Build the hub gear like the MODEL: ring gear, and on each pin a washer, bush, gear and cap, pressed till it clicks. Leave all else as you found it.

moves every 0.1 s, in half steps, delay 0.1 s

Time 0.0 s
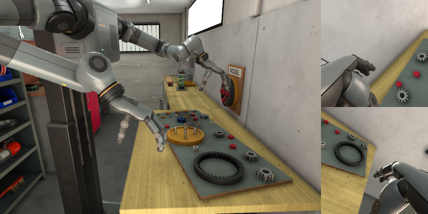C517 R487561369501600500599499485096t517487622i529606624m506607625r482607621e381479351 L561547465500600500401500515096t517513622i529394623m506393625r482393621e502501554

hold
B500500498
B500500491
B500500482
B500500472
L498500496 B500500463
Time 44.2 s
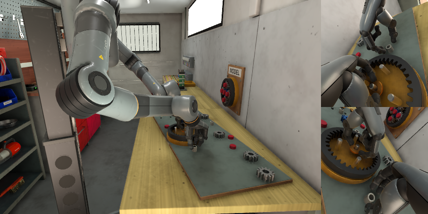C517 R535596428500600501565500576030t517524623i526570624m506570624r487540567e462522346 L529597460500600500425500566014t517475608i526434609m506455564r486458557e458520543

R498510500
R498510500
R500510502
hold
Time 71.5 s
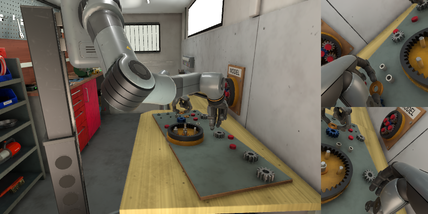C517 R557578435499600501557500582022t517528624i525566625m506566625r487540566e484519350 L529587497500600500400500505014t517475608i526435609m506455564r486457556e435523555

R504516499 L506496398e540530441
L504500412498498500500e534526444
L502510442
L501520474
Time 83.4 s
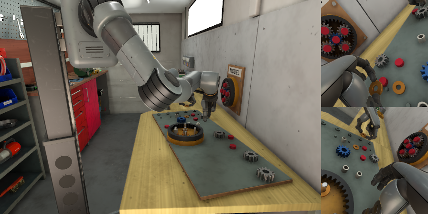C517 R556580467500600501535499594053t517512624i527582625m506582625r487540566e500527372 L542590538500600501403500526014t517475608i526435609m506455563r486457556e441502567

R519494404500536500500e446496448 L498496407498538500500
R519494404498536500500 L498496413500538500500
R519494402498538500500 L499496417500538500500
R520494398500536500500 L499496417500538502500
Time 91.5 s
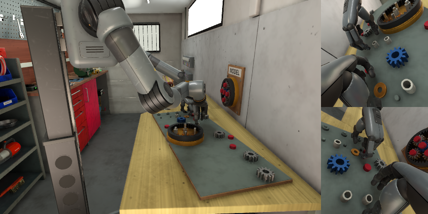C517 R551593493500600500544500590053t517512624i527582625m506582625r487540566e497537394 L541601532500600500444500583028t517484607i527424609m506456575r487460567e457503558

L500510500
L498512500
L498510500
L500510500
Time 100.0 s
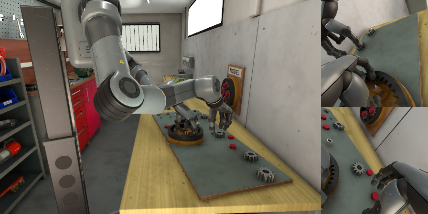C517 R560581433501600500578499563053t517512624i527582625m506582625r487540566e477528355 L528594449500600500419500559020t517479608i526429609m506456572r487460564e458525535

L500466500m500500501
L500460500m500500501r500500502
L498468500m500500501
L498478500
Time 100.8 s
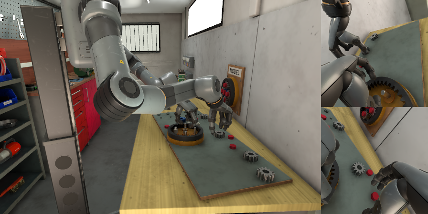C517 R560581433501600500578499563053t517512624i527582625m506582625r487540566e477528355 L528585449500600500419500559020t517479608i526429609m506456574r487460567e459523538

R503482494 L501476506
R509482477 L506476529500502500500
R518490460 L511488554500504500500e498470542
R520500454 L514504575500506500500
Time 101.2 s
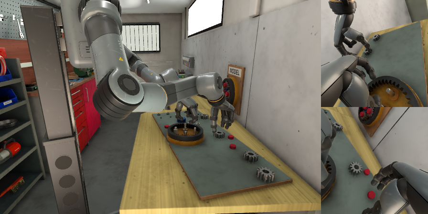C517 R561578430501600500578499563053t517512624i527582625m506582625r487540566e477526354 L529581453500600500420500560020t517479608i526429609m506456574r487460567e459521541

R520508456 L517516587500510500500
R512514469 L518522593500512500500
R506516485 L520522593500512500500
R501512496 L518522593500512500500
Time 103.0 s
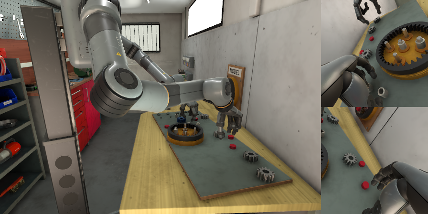C517 R565581422501600500578499563053t517512624i527582625m506582625r487540566e477523350 L537594493500600500430501572032t517485616i527418620m506456589r487460567e457503558

Lm500455518
Lt500508498i501495498m500474501
Lt500503499m500489499
hold
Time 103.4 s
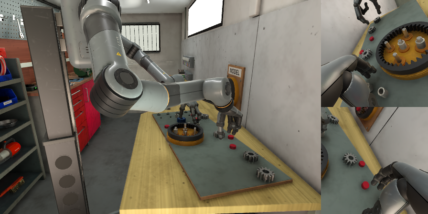C517 R565581422501600500578499563053t517512624i527582625m506582625r487540566e477523350 L537594493500600500430501572095t517511622i528400626m506400625r487460567e457503558

hold
hold
Lt500495502i500499500m500501500
L500502500t500489502i500503500m500504500
hold
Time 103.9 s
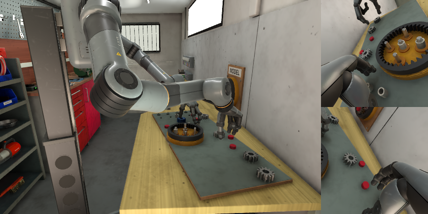C517 R565581422501600500578499563053t517512624i527582625m506582625r487540566e477523350 L537594493500600500430501572096t517512622i529398625m506394625r487460567e457503558

L498502500i500504500m500504500
L498502500t500496500i500503500m500504500
Lt500497500i500504500m500504500
L500502500t500497500m500505500
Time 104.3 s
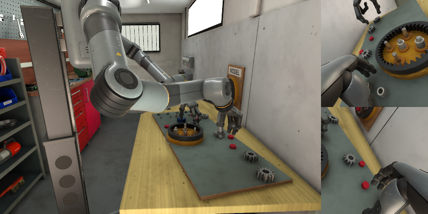C517 R565581422501600500578499563053t517512624i527582625m506582625r487540566e477523350 L537594493500600500430501572084t517501624i528403625m506399625r487460567e457504558

L500504500t500496500i500503500m500505500
L498504498t500496500i500503500m500505500
L498506498i500503500m500505500
L500508500t500496500i500503500m500505500
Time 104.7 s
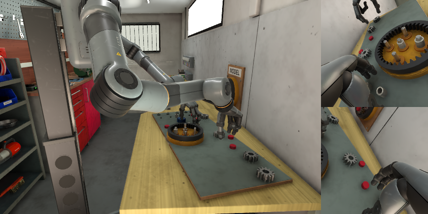C517 R565581422501600500578499563053t517512624i527582625m506582625r487540566e477523350 L537595493500600500430501572075t517497624i528407625m506405625r487460567e457504557

L500510500i500503500m500505500
L500510500t500497500i500503500m500505500
L500512500t500497500i500503500m500505500
L500512500t500497500i500503500m500505500
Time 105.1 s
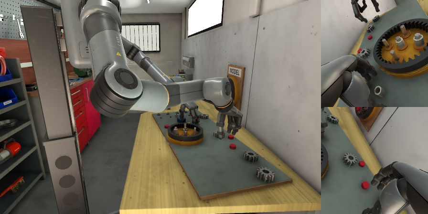C517 R565581422501600500578499563053t517512624i527582625m506582625r487540566e477523350 L537597493500600500430501572066t517493624i527411625m506411625r487460567e457505557

L498512498t500497500i500503500m500505500e507498495
L498510500t500497500i500503500m500505500e506496497
L500506502t500497500i500503500m500505500e504500497
Lt500497500i500504500m500505500e502502498
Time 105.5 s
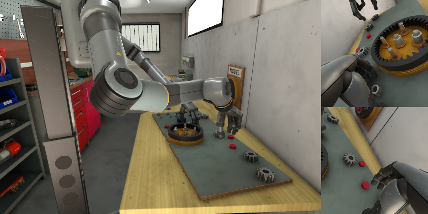C517 R565581422501600500578499563053t517512624i527582625m506582625r487540566e477523350 L537599493500600500430501572058t517490624i527415625m506417625r487460567e458505556

L500500500t500497500i500504500m500505500
Lt500497500i500504500m500505500
Lt500496500i500505500m500505500
Li500505500m500505500
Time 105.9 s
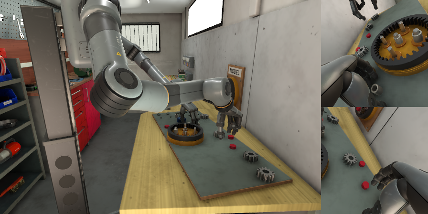C517 R565581422501600500578499563053t517512624i527582625m506582625r487540566e477523350 L537600493500600500430501572049t517487624i527419625m506423625r487460567e458505556

Lt500496500i499506500m500505500
Lt500496500i499506500m500505500
Lt499496500i499506500m500505500
Lt499495500i499507500m500505500
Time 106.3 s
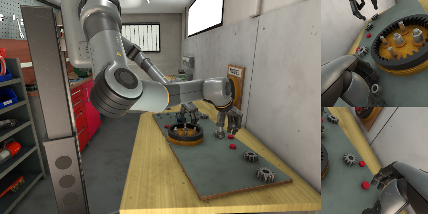C517 R565581422501600500578499563053t517512624i527582625m506582625r487540566e477523350 L537600493500600500430501572038t517482624i526426625m506430625r487460567e458505556

Lt500495500i499507500m500505500
Lt500495500i499507500m500506500
Lt500495500i499507500m500506500
Lt500494500i499507500m500506500
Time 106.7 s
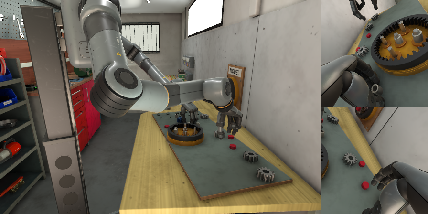C517 R565581422501600500578499563053t517512624i527582625m506582625r487540566e477523350 L537600493500600500430501572025t517477624i525434625m506436625r487460567e458505556

Lt500494500i499507500m500506500
Lt500494500i499507500m500506500
Lt500499499i499506499m500506499
Lt501493498i500505498m500503498
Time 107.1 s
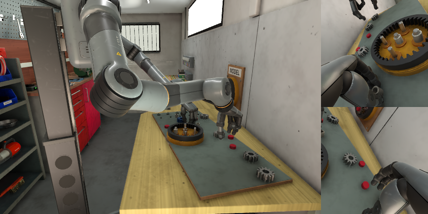C517 R565581422501600500578499563053t517512624i527582625m506582625r487540566e477523350 L537600493500600500430501572013t517472624i524442626m506443625r487460567e458505556

Lt502484496i499507497m500505497r500500498
Lt503476493i499509496m500507496r500500497
hold
L500490500t502479493i499511496m500508496r500500497
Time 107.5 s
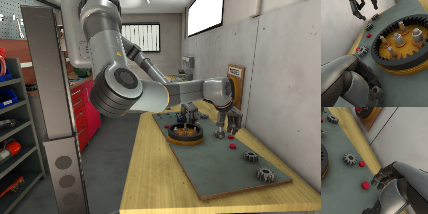C517 R565581422501600500578499563053t517512624i527582625m506582625r487540566e477523350 L537600493500600500430501572011t517470624i524443625m506444625r487460565e458505556

L500474498t502480493r500500497
L498454488r500500497
L492438473500496500500r500500497
L485442449500486502500
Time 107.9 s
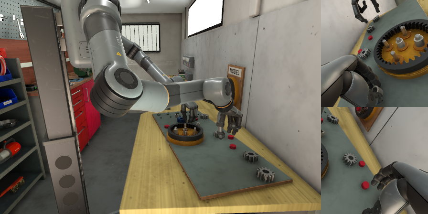C517 R565581422501600500578499563053t517512624i527582625m506582625r487540566e477523350 L537594492501600500430501572010t517469623i524442625m506443625r487460561e457503557

L478456426500474502500t502481494i499512495m500509495r500499497
L475468416500470500500
L478476424500472498500
L485494446500480500500r500499499
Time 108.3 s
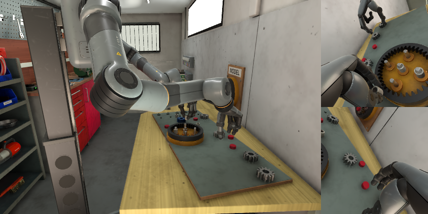C517 R565581422501600500578499563053t517512624i527582625m506582625r487540566e477523350 L532584478500600500420500560010t517469623i524443625m506444624r487459558e453511555

L492512471500490500500
L497516490
Li499511496m500508496r500499499
hold
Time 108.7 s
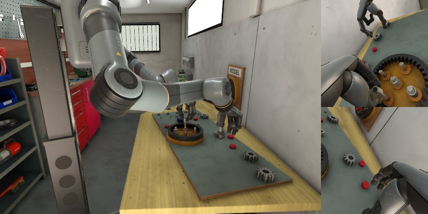C517 R565581422501600500578499563053t517512624i527582625m506582625r487540566e477523350 L530584470500600500414500552010t517470624i524443625m506444624r487458557e452518550

L498502500
hold
L498502502
L496504503
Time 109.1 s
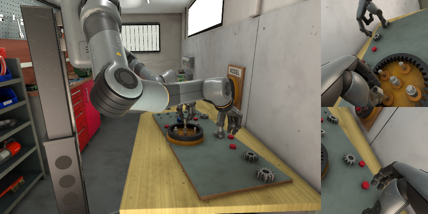C517 R565581422501600500578499563053t517512624i527582625m506582625r487540566e477523350 L530585470500600500414500552010t517469624i524443625m506444624r486458556e452518550

L496508503
L498508502
L502508500
L502508500
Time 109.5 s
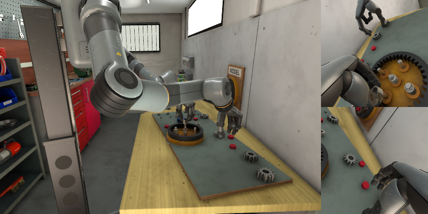C517 R565581422501600500578499563053t517512624i527582625m506582625r487540566e477523350 L530586471500600500414500552010t517469624i524443625m506444624r486457556e451519550

L500510500
L500510500
L500510500
L500510500
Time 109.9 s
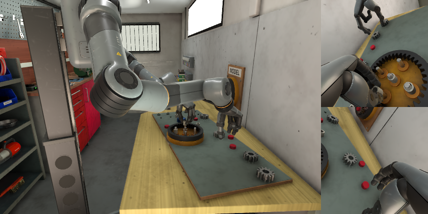C517 R565581422501600500578499563053t517512624i527582625m506582625r487540566e477523350 L530588471500600500414500552010t517469624i524443625m506444624r486457556e451520550

L500510500
L500510500
L498510500
L498510500
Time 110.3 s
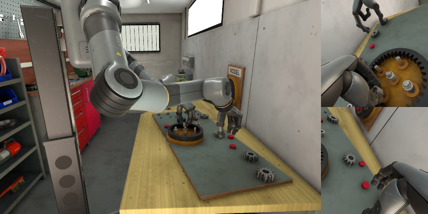C517 R565581422501600500578499563053t517512624i527582625m506582625r487540566e477523350 L530591471500600500414500552010t517469624i524443625m506444624r486457556e451520549

L500510500
L500510500
L500506500
L500502500
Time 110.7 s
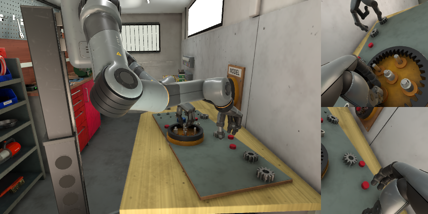C517 R565581422501600500578499563053t517512624i527582625m506582625r487540566e477523350 L530593471500600500415500552010t517469624i524443625m506443624r486457556e450522548

hold
hold
Lt501487496i499507497m500505497
L500498500t500497499i500502499m500501499
Lt500501500i500499500m500499500
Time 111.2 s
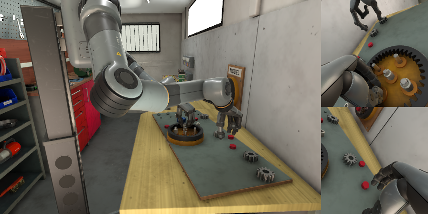C517 R565581422501600500578499563053t517512624i527582625m506582625r487540566e477523350 L530593471500600500414500552011t517470623i524442625m506443624r486457556e450522548

L500496502t500501500i500499500m500499500
L502484502t500501500i500498500m500498500
L507472507t500502500i500498500m500498500
L523474525t500506500i501491500m500491500r500501502
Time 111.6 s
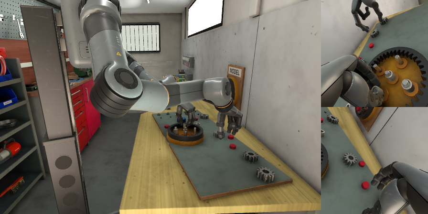C517 R565581422501600500578499563053t517512624i527582625m506582625r487540566e477523350 L530591471500600500414501552015t516472624i525440625m506441624r486457556e450521548

L542486548t500512499i501488499m500486500r500501505
L560498567t500515499i502482499m500483500r500500506e526462516
L567508574t500513500i501484500m500485500r500501506e531462508
L564514567t500506500i501490500r500501505e530470502
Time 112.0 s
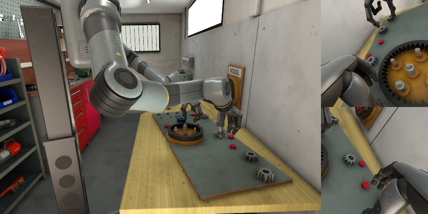C517 R565581422501600500578499563053t517512624i527582625m506582625r487540566e477523350 L540589482500600500415500552044t517485623i526425624m506425624r487458562e454515552

L553516558r500501504e527478496
L532520535e517492492
L514522516
L501516504
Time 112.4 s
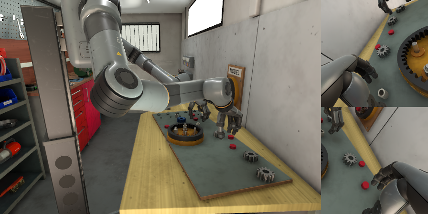C517 R565581422501600500578499563053t517512624i527582625m506582625r487540566e477523350 L550593492500600500415500552054t516489623i527418624m506418624r487459566e460510551

L500506502
hold
hold
Lt500496500i500503500m500503500
L498502498t500494500i500505500m500505500
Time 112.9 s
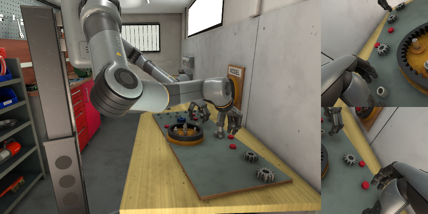C517 R565581422501600500578499563053t517512624i527582625m506582625r487540566e477523350 L550594493500600500415500552054t516488623i527418624m506418624r487459566e460511550

L496506497i500505500
L498510498t500495500i500505500m500505500
L500510500i500505500m500505500
L500510500t500497500i500504500m500505500
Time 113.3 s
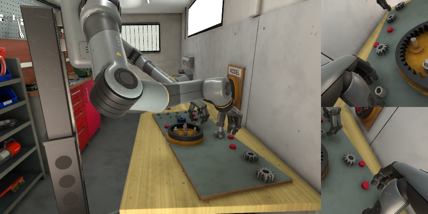C517 R565581422501600500578499563053t517512624i527582625m506582625r487540566e477523350 L550596492500600500415500552042t517482623i526424624m506424624r487459566e460512550

L500510500t500497500i500504500m500505500
L498510500t500497500i500504500m500505500
L498510502t500497500i500504500m500505500
L500510502t500497500i500504500m500505500
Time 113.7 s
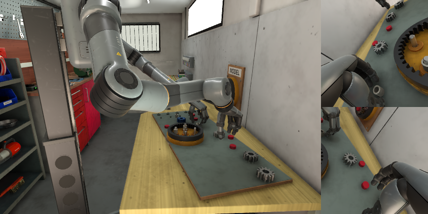C517 R565581422501600500578499563053t517512624i527582625m506582625r487540566e477523350 L549598492500600500415500552032t517479623i526430624m506431624r487459566e460513549

L500508500t500497500i500504500m500505500
Lt500497500i500504500m500505500
Lt500496500i500504500m500505500
Li500504500m500505500
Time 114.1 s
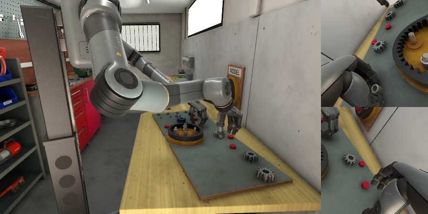C517 R565581422501600500578499563053t517512624i527582625m506582625r487540566e477523350 L549599492500600500415500552024t517476623i525434624m506437625r487459566e460514548

L500500500t500496500i500504500m500505500
Lt500496500i500504500m500505500
Lt500496500i500504500m500505500
Lt500496500i500504500m500505500
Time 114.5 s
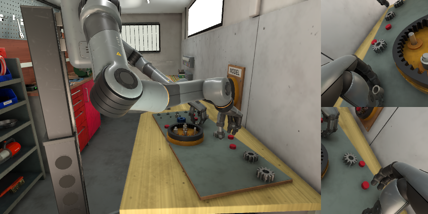C517 R565581422501600500578499563053t517512624i527582625m506582625r487540566e477523350 L549599492500600500415500552014t517471623i525439625m506443625r487459566e460514548

Lt500497499i500501499m500502499
Lt501489497i500504498m500504497r500500498
Lt502482494i499507497m500507495r500500497
L500498500t502481494i499509497m500508496
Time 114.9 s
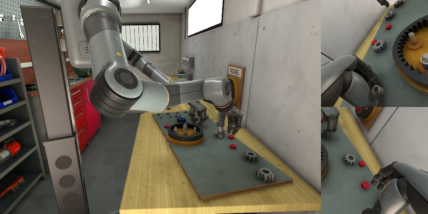C517 R565581422501600500578499563053t517512624i527582625m506582625r487540566e477523350 L549599492500600500415500552011t517470623i525440624m506445624r487459565e460514548

L500486500i499510497r500500497
L499470496r500500497
L496450483
L490440468500504500500r500500497
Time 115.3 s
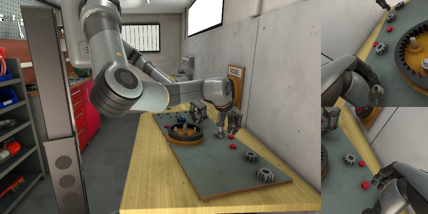C517 R565581422501600500578499563053t517512624i527582625m506582625r487540566e477523350 L549595491500600500414500552010t517468623i525440624m506445624r487459562e459512549

L484448439500512500500
L479462416500518500500
L475474404500524500500r500499498e531490478
L475480404500526500500
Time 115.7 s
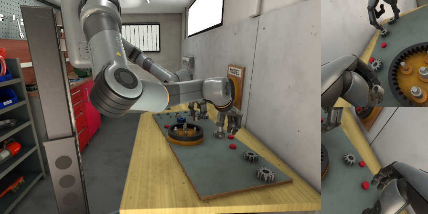C517 R565581422501600500578499563053t517512624i527582625m506582625r487540566e477523350 L545585477501600500420501560010t517468623i525440624m506445624r487459559e461510550

L476484412500522502500
L478490426500518502500t501483495r500499499
L486504454
L495516479500504500500
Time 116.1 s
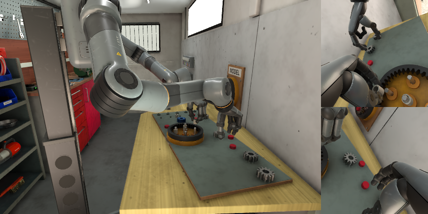C517 R565581422501600500578499563053t517512624i527582625m506582625r487540566e477523350 L541582460500600500430500572010t517468623i525440624m506445624r487458557e467509544

L499514496
hold
hold
hold
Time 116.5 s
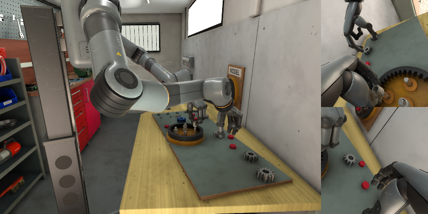C517 R565581422501600500578499563053t517512624i527582625m506582625r487540566e477523350 L540584459500600500431500572010t517468623i525440624m506445624r486458557e468510542

hold
L498504502
L498508502
L500510502
L502510500
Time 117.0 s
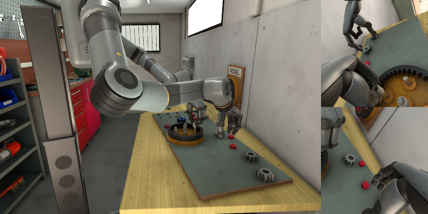C517 R565581422501600500578499563053t517512624i527582625m506582625r487540566e477523350 L540586459500600500431500572010t517468623i525440624m506445624r486458557e468511542

L502510500
L500510500
L498510500
L498512500
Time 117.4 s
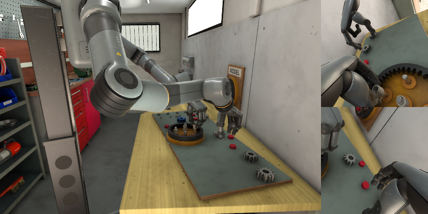C517 R565581422501600500578499563053t517512624i527582625m506582625r487540566e477523350 L540588459500600500431500572010t517468623i525440625m506445624r486458557e467512541

L500512500
L500510500
hold
hold
